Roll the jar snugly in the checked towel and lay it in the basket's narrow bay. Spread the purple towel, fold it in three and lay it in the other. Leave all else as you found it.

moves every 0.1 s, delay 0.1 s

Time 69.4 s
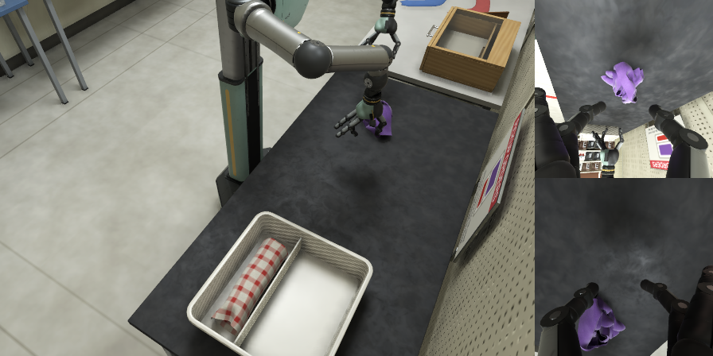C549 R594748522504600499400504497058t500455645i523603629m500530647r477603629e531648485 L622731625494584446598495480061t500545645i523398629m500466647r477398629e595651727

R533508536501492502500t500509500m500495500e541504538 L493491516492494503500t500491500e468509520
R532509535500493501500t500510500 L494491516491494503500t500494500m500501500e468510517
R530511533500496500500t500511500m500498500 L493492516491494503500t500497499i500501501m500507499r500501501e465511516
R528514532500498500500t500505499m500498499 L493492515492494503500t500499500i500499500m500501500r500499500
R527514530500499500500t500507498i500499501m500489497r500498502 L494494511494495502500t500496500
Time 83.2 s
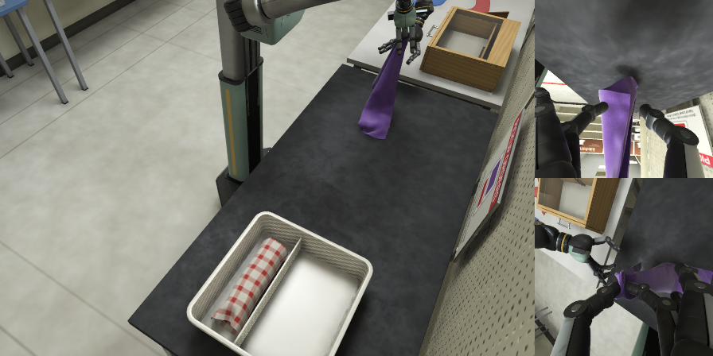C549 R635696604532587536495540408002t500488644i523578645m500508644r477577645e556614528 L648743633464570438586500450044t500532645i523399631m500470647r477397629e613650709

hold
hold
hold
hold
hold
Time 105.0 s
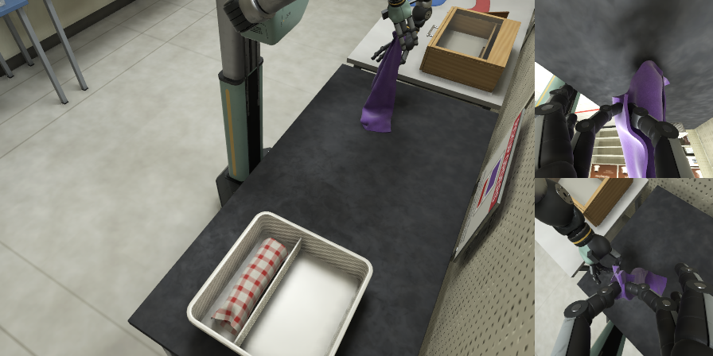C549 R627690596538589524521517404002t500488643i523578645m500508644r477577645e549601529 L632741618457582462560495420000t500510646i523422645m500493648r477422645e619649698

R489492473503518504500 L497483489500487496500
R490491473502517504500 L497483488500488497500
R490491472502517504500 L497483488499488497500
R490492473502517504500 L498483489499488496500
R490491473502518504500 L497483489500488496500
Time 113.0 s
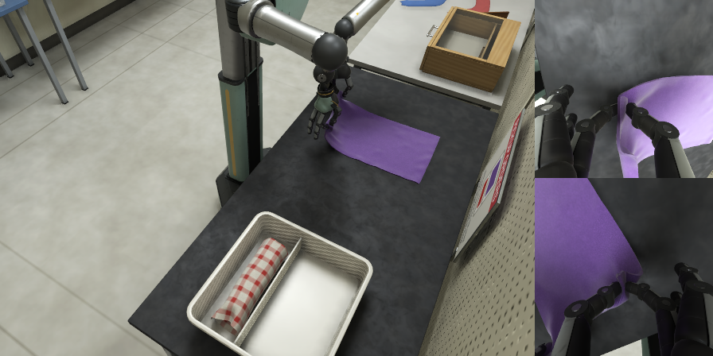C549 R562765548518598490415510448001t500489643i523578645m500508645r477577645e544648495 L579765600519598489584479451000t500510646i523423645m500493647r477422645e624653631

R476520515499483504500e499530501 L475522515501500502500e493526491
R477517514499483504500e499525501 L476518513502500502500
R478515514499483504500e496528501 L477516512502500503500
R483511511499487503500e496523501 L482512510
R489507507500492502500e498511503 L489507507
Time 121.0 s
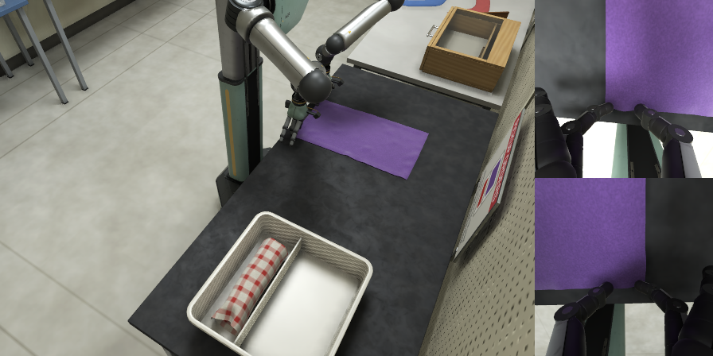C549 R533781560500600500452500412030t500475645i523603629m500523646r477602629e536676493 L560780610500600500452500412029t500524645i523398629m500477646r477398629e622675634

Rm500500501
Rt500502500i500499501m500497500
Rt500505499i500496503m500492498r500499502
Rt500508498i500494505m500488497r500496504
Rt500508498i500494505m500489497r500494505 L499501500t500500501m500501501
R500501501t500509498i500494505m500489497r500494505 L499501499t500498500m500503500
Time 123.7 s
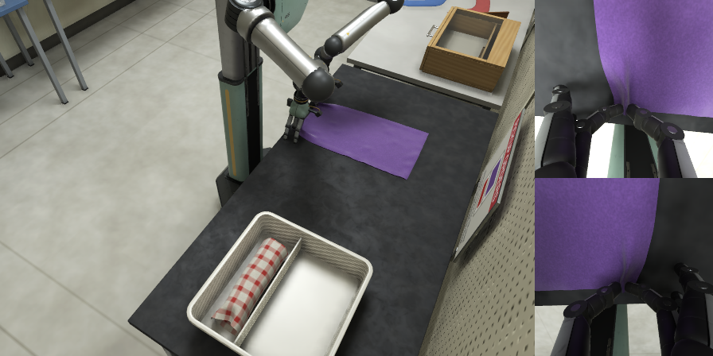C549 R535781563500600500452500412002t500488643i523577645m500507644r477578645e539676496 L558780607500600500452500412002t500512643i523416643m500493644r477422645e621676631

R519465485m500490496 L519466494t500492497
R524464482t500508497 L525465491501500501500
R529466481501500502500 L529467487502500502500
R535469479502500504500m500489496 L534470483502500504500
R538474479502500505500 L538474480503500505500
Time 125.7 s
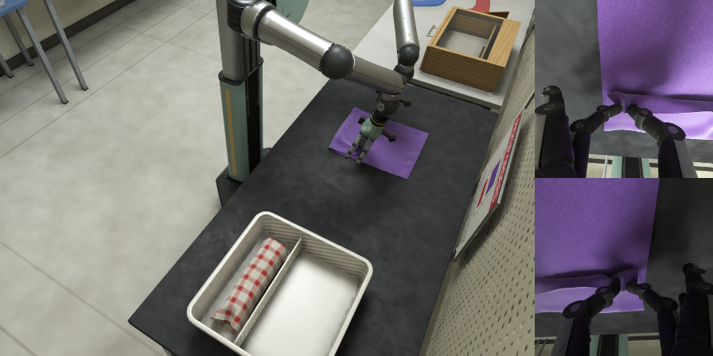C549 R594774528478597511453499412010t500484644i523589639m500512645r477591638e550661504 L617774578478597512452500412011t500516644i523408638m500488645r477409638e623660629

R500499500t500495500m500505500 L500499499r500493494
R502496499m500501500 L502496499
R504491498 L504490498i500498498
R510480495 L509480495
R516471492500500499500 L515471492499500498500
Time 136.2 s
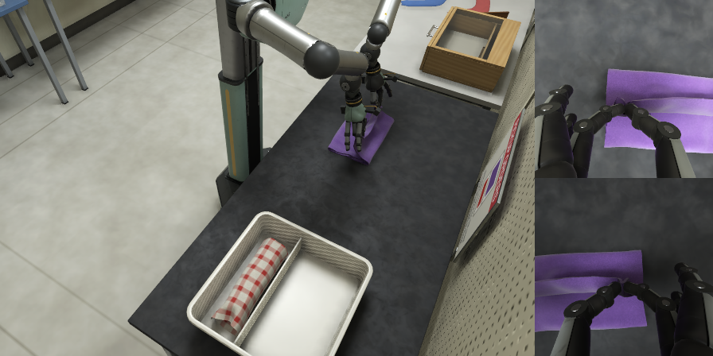C549 R591762531531593482450500414001t500488644i523578645m500507644r477578645e538652490 L615762579531594482450500414000t500509644i523422645m500494645r477422645e627649641

R476522514499500498500 L476522514499500498500e498520493
R478521513499500498500 L478521512499500498500
R483517511 L483517510
R488512508499500499500t500507497m500491496 L487512508499500499500i500499500m500511495r500499500e498518502
R493506504t500501499i500508496m500498499r500508496 L493506505t500499499i500492496m500502498r500492496e499513505
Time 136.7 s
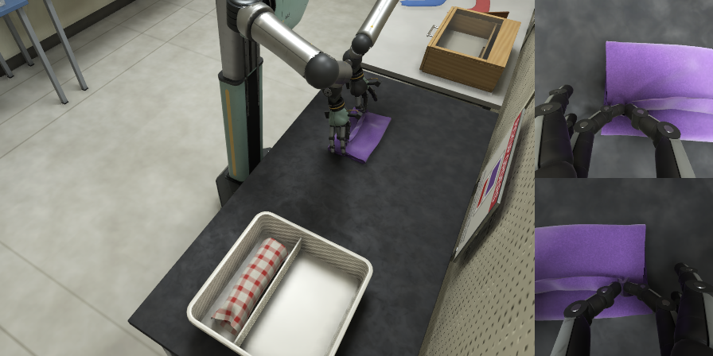C549 R580773537533592480450500414001t500488644i523578645m500507644r477578645e540662492 L604773585533592481450500413000t500508643i523422645m500496644r477422645e626659638

Rt500493501i500514492m500510502r500515491 L497502502t500511501i500483491m500488501r500481489
Rt500488501i500523485m500516502r500522486 Lt500516501i500482489m500482502r500481488
Rt500487501m500517502r500518487 Lt500515501i500487491
Rt500492501i500512491m500510502 Lt500510501i500494495r500494495
Rm500504501 Li500495496r500496497
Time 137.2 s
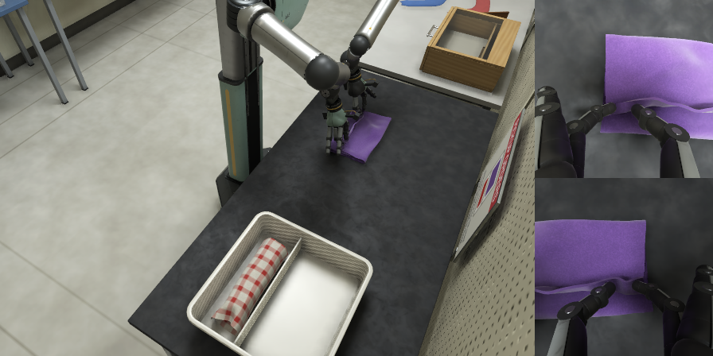C549 R578774538534592480450500414026t500477645i523600632m500521646r477600632e540663493 L602774586534592480450500414024t500521645i523405635m500480646r477403634e626663639

hold
Rr500503498 L499499501r500496496
R499499501 Li500496496r500497497
R498499501r500504496 L498499501i500497497
R497498502 L497498502i500497497r500498498
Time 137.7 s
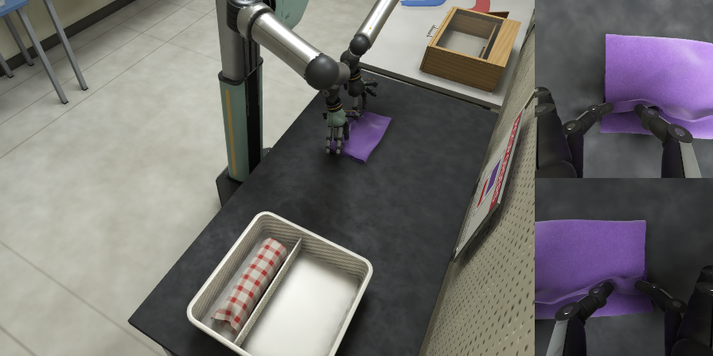C549 R578774538534592480449500414030t500475645i523602629m500523647r477601631e540663493 L602774586534592480450500413029t500524645i523400632m500477646r477399630e626663639

R495493503 L495493503i500497498
R491481505e503487501 L491482505
R488473506501500501500 L489473507501500501500i500497497
R490472502502500504500 L494472507503500504500
R497478494504500507500 L503478505505499507500
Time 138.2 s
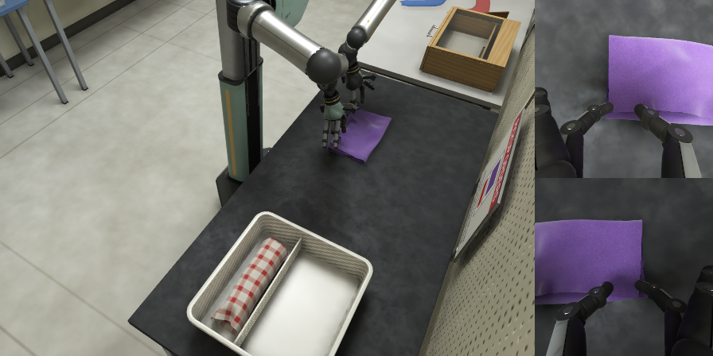C549 R574766540533593481450500414030t500475645i523602629m500523647r477603629e541658493 L599765588532593481449500414029t500524645i523398630m500477646r477398629e626659638

R507487484506500511500 L517487502507499511500
R513494477508500515500 L527493499508500515500
R516496475509500516500 L530496498509500516500
R515497477509500515500 L528496499508500515500
R511497483507500511500 L521497499506500511500
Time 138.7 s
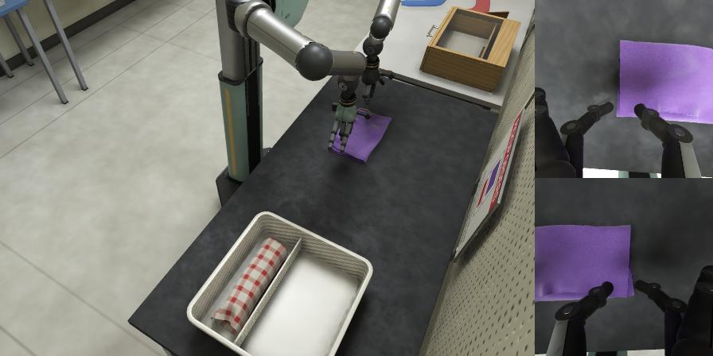C549 R580761529509599494450499414030t500475645i523602629m500523647r477603629e533650486 L610760589509599495450500413029t500524645i523397629m500477646r477397629e628650649

R506497490505500507500 L512497499504500507500
R502498496 L504498500
R500499499 L500499501500500501500
hold
hold
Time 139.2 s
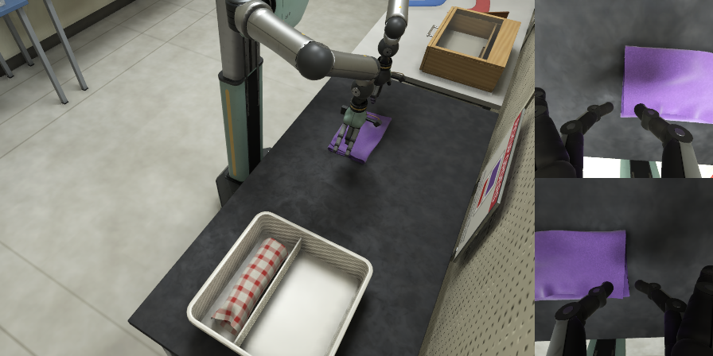C549 R582760525500600500450500413030t500475645i523602629m500523647r477603629e533649486 L615760589500600500450500413029t500524645i523397629m500477646r477397629e628649650

hold
hold
L500500500
hold
hold
R500500500
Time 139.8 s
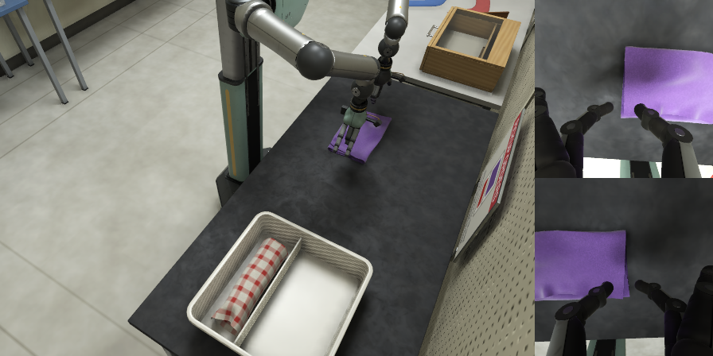C549 R582760525500600500450500413030t500475645i523602629m500523647r477603629e533649486 L615760589500600500450500413029t500524645i523397629m500477646r477397629e628649650

Lt500505501i500502502m500495501r500502502
R499499501 Lt500518505i500510508m500482504r500510508
Lt500535504i500520514m500466504r500520514
Lt500542500i500524515m500461500r500525515
Lt500537496i500520511m500465496r500520511
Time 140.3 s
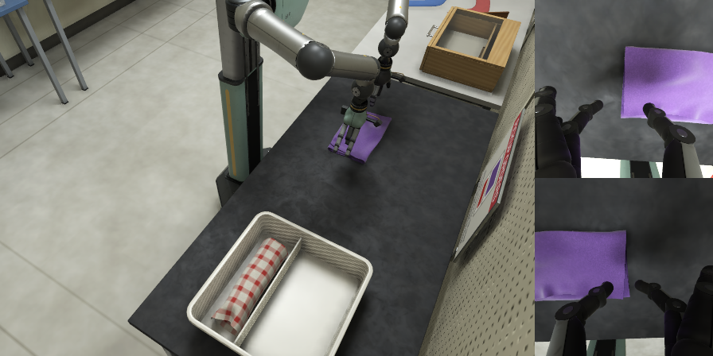C549 R582760525500600500450500413030t500475645i523602629m500523647r477603629e533650486 L615760589500600500450500413073t500545650i523410638m500454651r477410638e628649650

Lt500524495
Lt500514496
Lm500496499
Lt500503499
Rt500496501i500498501m500504501r500498502 Li500501500
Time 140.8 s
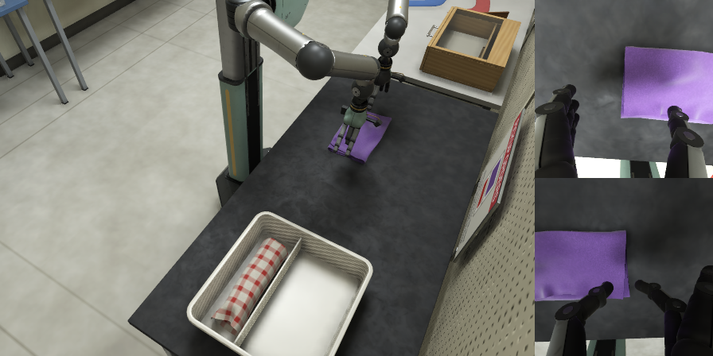C549 R582760525501600500450500413030t500475645i523602629m500523647r477603629e533650486 L615760589500600500450500413126t500575645i523425647m500426647r477425646e628649650

Rt500482505i500490507m500518504r500490508
Rt500465504i500485511m500531503r500480514
Rt500458500i500482511m500542499r500475515
Rt500463496i500487507r500480511
Rt500476495m500521496r500488506
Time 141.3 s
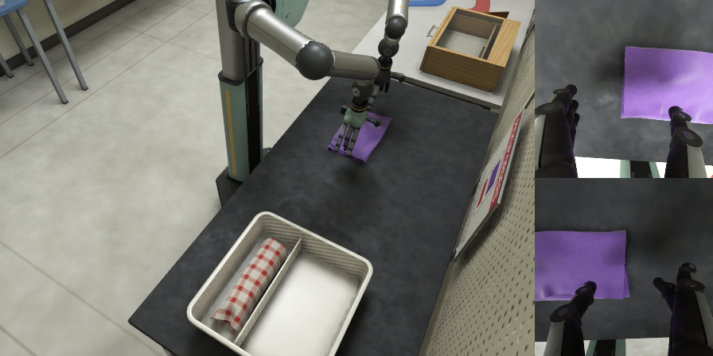C549 R582760525501600500450500413098t500443650i523581645m500558650r477582643e533650486 L615760589500600500450500413126t500576645i523426647m500426647r477425647e628649650

Rt500486496i500500499m500511497
hold
Rt500498499i500499498m500501499r500498500 Lt500499500i500501500m500501500r500501500
R499500501t500503499i500496498m500495500r500495500 L499500500t500496500i500504500m500504500r500505500
R499501501t500507500i500492498m500491500r500492500 L499501500t500492500i500507500m500507500r500508500
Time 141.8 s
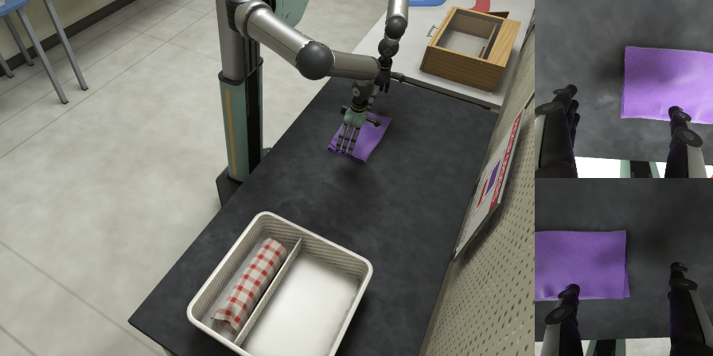C549 R582760525501600500450500413126t500425645i523573649m500573646r477573647e533650486 L615760589500600500450500413126t500575645i523427647m500427647r477426647e628649650

R500502501501500499500t500509500i500492498m500490500r500491500 L499502499499501500500t500490500i500510500m500510500r500510500
R500503502502501499500t500510500i500491499m500490500r500490500 L499503499498501501500t500490500i500510500m500510500r500510500
R500504502502501499500t500509500i500490500m500490500r500490500 L500504499t500491500i500511500m500511500r500510500
R500504502t500508500i500490500m500489500r500489500 L500504499498500501500t500493500i500511500m500511500r500511500
R500504502501501499500t500506499i500489500m500488500r500489500 L499504498498501501500t500494500i500511500m500511500r500511500
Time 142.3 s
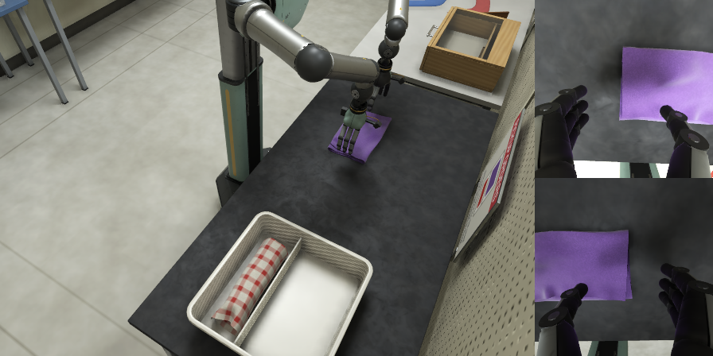C549 R583762526502600502449503414102t500438646i523558647m500557647r477559647e532651485 L615762588499600498449497414103t500562646i523442647m500442647r477441647e628651651

R500504502502501499500t500506499i500489500m500488500r500489500 L499505498498501501500t500494500i500511500m500511500r500511500
R500505502502500499500t500507499i500489500m500488500r500489500 L499505498t500493500i500511500m500511500r500511500
R500504501502500499500t500508500i500490500m500495500r500490500 L499504499498500501500t500492499i500510500m500510500r500510500
R500504502502501499500t500509500i500495500m500495500r500496500 L499504498498501501500t500491499i500504500m500504500r500504500
R500504503502501499500t500510500i500496500r500496500 L500504498498501501500t500490500i500503500m500503500r500504500
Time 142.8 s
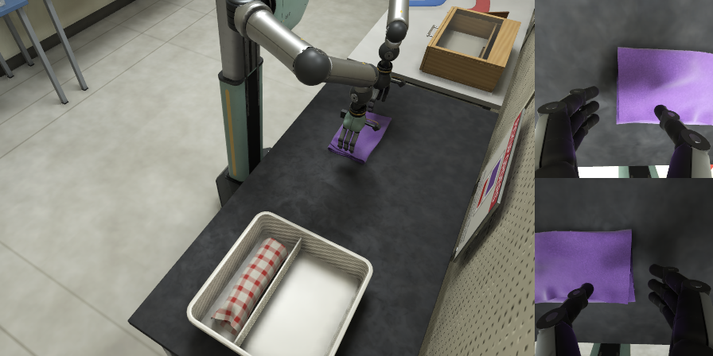C549 R583765527503600506448506415078t500447645i523543647m500543647r477543647e532653485 L615765586496600494449493415078t500553645i523457647m500457647r477457647e629653652

R500504502502501499500t500503500i500499500m500499500r500499500 L499504498t500490500
R500504502t500501500i500496500m500497500r500496500 L499505499498500501500t500499500i500503500m500503500r500503500
R500505502501500498500i500499500m500499500r500499500 L499505498498501501500i500500499m500500499r500501500
R500506503502500498500t500503500 L499506499t500500499i500501500m500501500
R500507502t500505500 L498507498499500500500t500496500
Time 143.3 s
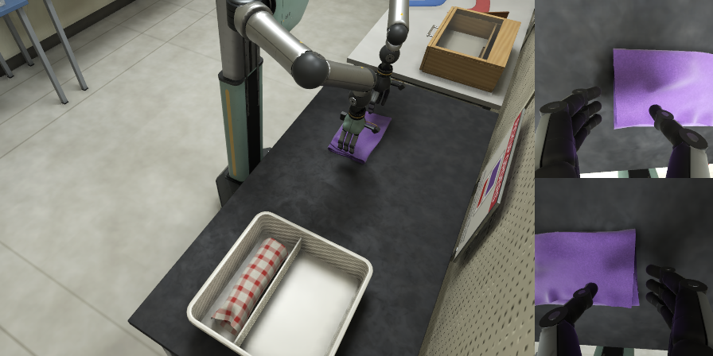C549 R584768528506599509448510415070t500452645i523540647m500540647r477540647e530656484 L615768585494599491447490416070t500547645i523460647m500460647r477460647e629655653

R500509502 L498508498499500501500i500502500m500502500r500502500
R500510503t500501500 L499510498t500499500i500499500m500500499r500500499
R501511503t500504500i500498500m500498500r500497500 L498512498499500500500t500498500i500499500m500499500
R501512503t500502500i500501500m500501500r500500499 L498512498i500499500m500499500r500499500
R500513503 L498512499
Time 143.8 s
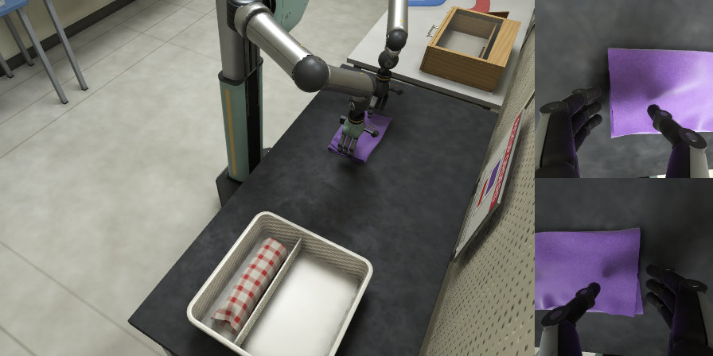C549 R585774529506599510448511416065t500457645i523540647m500539647r477539647e531659485 L614774584494599490447488416066t500544645i523460647m500460646r477460646e628659651

R500510503i500501500m500501500r500502500 L498510499
R500507502 L498507499
R499503501 L499504499
L499501500
R499499500501501499500
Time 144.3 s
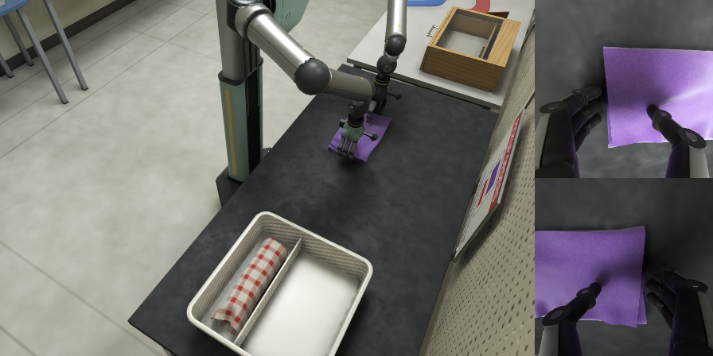C549 R585778530506599510448511416065t500458645i523540647m500540647r477541647e533663487 L614778583494599490448488416066t500543645i523460647m500459646r477460647e628662649

hold
R499499501500500500500
hold
hold
R500500500
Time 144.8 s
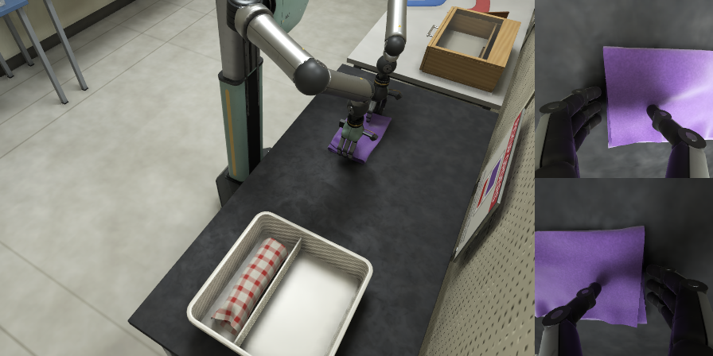C549 R585778530506599510447512416065t500458645i523540647m500540647r477541647e532663486 L614778583494599490448488416066t500543645i523460647m500459646r477460647e628662649

R500501500 L499501500
R499502501
R499502501 L499502501
R499502501 L499502501
L499502501
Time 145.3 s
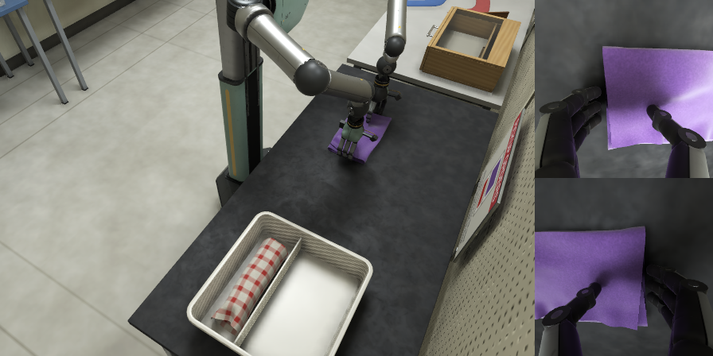C549 R585779530506599510447512416065t500458645i523540647m500540647r477541647e532663487 L614779583494599490448488416066t500543645i523459647m500459646r477460647e627663649

R499501501
hold
Lt500499500
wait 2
L499500500
R499500500 L499501500
R500501500t500500499 L499501500
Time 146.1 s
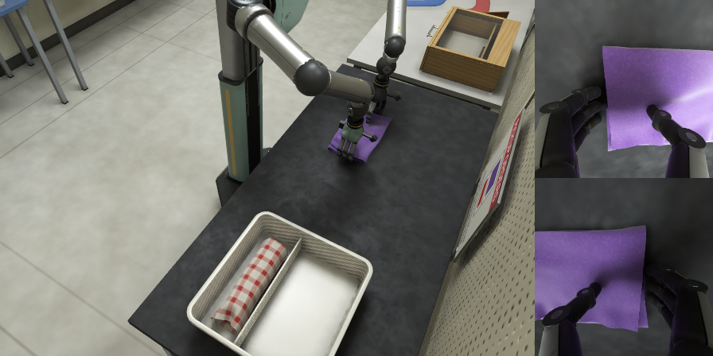C549 R585780530506599510447512416065t500458645i523540647m500540647r477541647e533664487 L614780583494599490448488416065t500543645i523459647m500459646r477460647e627663649

R500502501 L499502500
R499502501
R499502501
hold
Rr500499500
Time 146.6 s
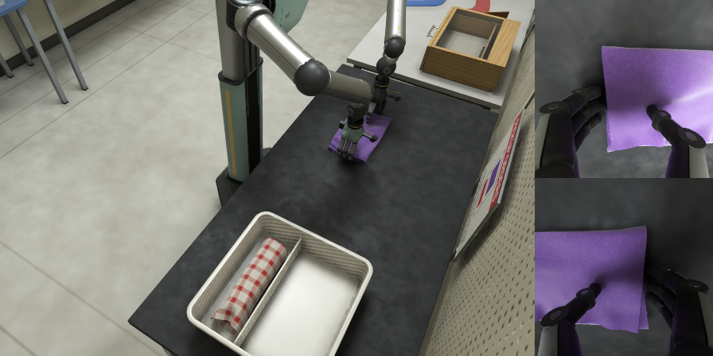C549 R585780530506599510447512416065t500458644i523541647m500540647r477541647e533664487 L614780583494599490448488416065t500542645i523459647m500459646r477459646e627664648

Rt500500501
hold
Rt500501501i500499500m500499500 Lt500499499i500501500m500501500r500501500
L498501500t500499500
R500502502t500510499i500495500m500495500r500495500 L498501499t500493499i500504500m500504500r500504500
R501501504t500518497i500491499m500491499r500491499 L497501498t500487499i500507500m500507500r500507500
R501501504t500524495i500487499m500487499r500487499 L497501497t500481497i500510499m500510499r500511499
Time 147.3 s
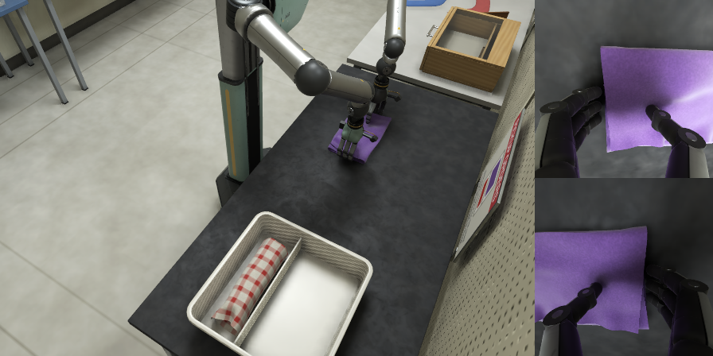C549 R585780530506599509447511416059t500461645i523539646m500538647r477539647e533664487 L614780582494599490448488416061t500540645i523461647m500461646r477461646e627664648

R501500503t500522494i500487498m500487498r500487498 L497500498t500480496i500512499m500512499r500512499
R500500503t500518495i500488498m500488498r500488498 L497500498t500479495i500513498m500513498r500513498
R500500503t500512498i500490499m500490499r500490499 L497500498t500483495i500512498m500512498r500512498
R501500503t500503501i500494500m500495500r500495500 L497501498t500490498i500508499m500508499r500508499
R501501503t500499502i500497501 L498501499t500495500i500505500m500505500r500505500
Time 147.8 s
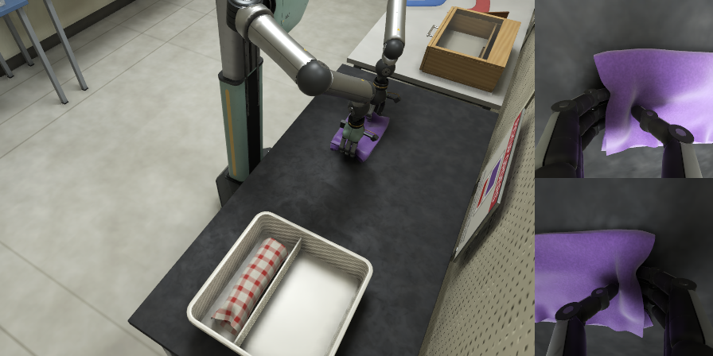C549 R586781532506599510447512416020t500484640i523522644m500522645r477522645e534665488 L613780580494599490447488416023t500518641i523478645m500478644r477477644e627664647

R501501503t500498502i500499501m500499501r500499501 L498500499t500500502i500502501m500502501r500502501
R501501504t500497502i500500501 L498500498
R501501504t500493503i500502501m500502501r500503501 L497501498r500501501
R501501503m500502501r500502501 L497501497t500499501i500502500m500502500r500503500
R501501503t500499501i500499500m500499500r500499500 L497500497i500503500m500503500
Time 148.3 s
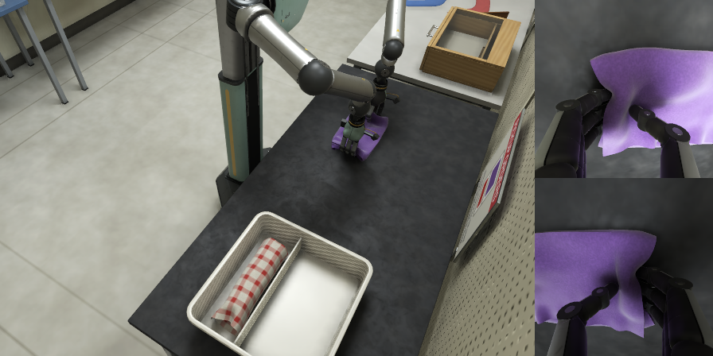C549 R587781534506599510447512416022t500482642i523522646m500522646r477522646e535665489 L612781579494599490448488416018t500516642i523480645m500480645r477480646e627665646

R501501504t500507499i500495499m500495499r500495499 L497500497t500493498i500506499m500506499r500506499
R501501504t500514496i500491498m500491498r500491498 L497501497t500487496i500509498m500509498r500509498
R501501504t500515494i500490497m500490497r500490497 L497501497t500487495i500509498m500509498r500509498
R501501503t500514495i500491498m500491498r500491498 L497500497t500488495i500508498m500509498r500509498
R501500503t500512495i500493498m500491497r500493498 L497501497t500488495i500507498m500509498
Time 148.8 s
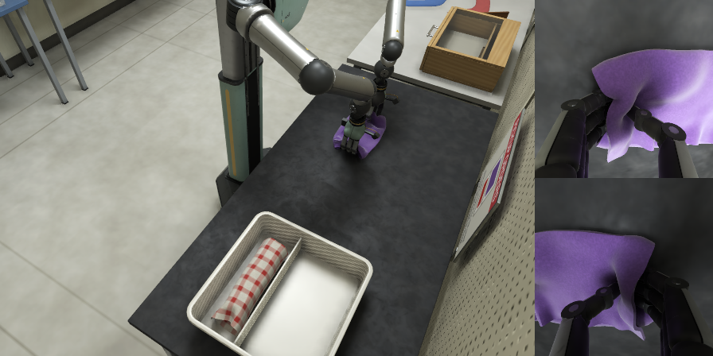C549 R588781535506599510447512416011t500489641i523515644m500517645r477516644e536666490 L611780578494599490448488416009t500511641i523487645m500484645r477486645e627665644

R501500503i500494499m500491498r500494499 L497501497r500507498
R501501503t500511496i500494499m500490498r500494499 L497501496t500488495i500505499m500509498
R502501504 L497501496i500505499
R502501504t500512495i500494498 L497500497t500487495i500506499r500506498
R501501504i500493498m500489497r500494498 L497501497t500487494
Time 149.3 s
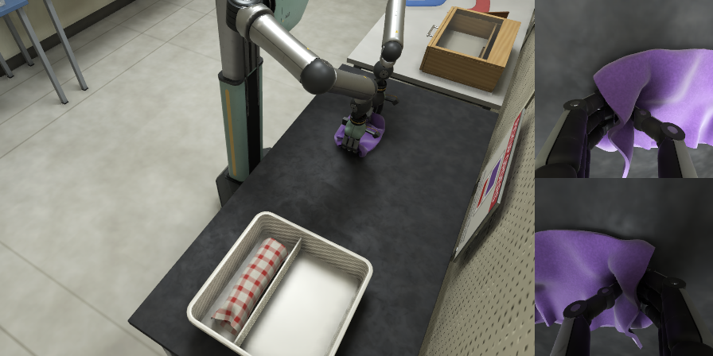C549 R589781536506599510447512416009t500490641i523513645m500517646r477513645e537666491 L610780576494599490448488416008t500511642i523489644m500485645r477488645e626665643

Rr500493498 Lm500510497
R500501502 L498501499t500487494i500506498m500511497r500507498
R500501502t500513494i500493498
Rm500488496
Lt500486494i500506498
hold
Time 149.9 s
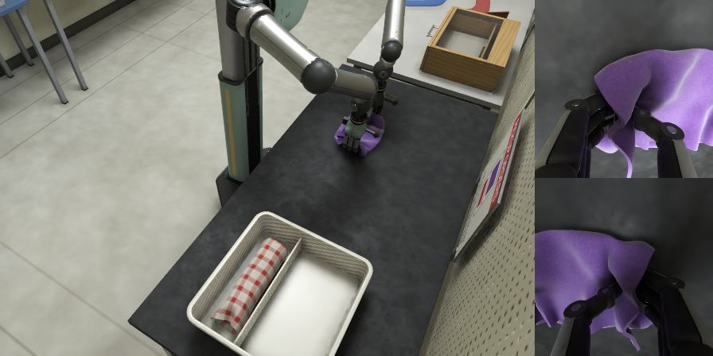C549 R589781537506599510447512416009t500490642i523513645m500517646r477513645e538666491 L610780576494599490448488416008t500510642i523490645m500485645r477489645e626665642

hold
R499495501 L499496500t500486493m500511497r500507497
R499488500500500499500 L499488501i500507498m500512497
R498476499499500498500r500493498 L500476502499500499500
R497463498i500493498 L500465503498500498500t500485493r500507498
R498457496499500498500 L502458501498500497500
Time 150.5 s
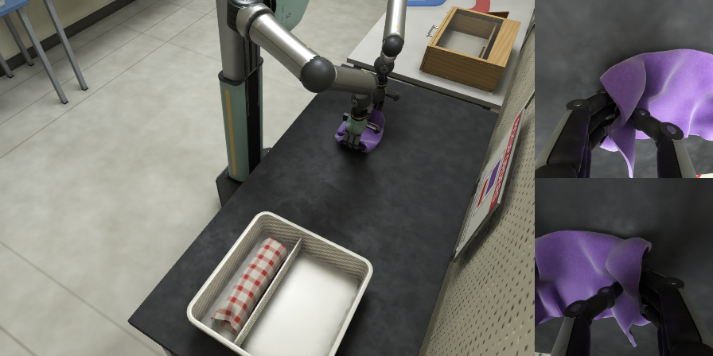C549 R589773536508599509447512416009t500490642i523512645m500517646r477512645e536663490 L610773576495599489447488416008t500510643i523492644m500485646r477490644e627662644

R501459492498500497500 L505460499499500497500m500512496
R506463487498500497500 L509463491498500497500i500505498r500507498
R513466481498500496500 L514466484497499497500t500484492m500513496
R519471475497500495500 L519471478497498496500i500505498
R524474469496500495500 L524473471497498494500
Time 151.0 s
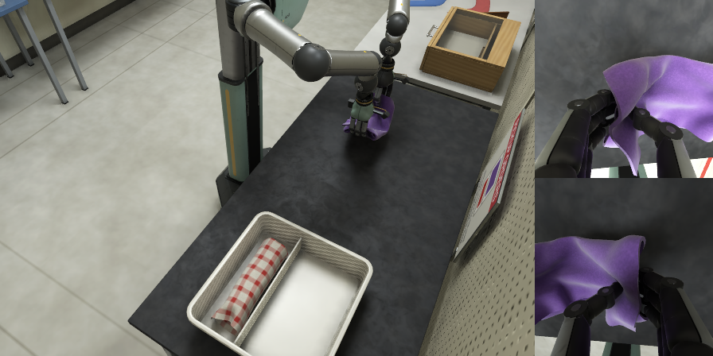C549 R593753529514599506448513416009t500490642i523512645m500517646r477512645e531650484 L616753572501599485448487416008t500510643i523492644m500485647r477491645e628650648

R527476466496500495500 L526475467497499494500i500505498r500507497
R528477465496500494500e498485500 L526477466496499494500
R529477465496500493500 L527477466496498494500i500505498e494488478
R529477467496500493500 L527477467496498494500
R524481472497500495500 L522480472496499494500
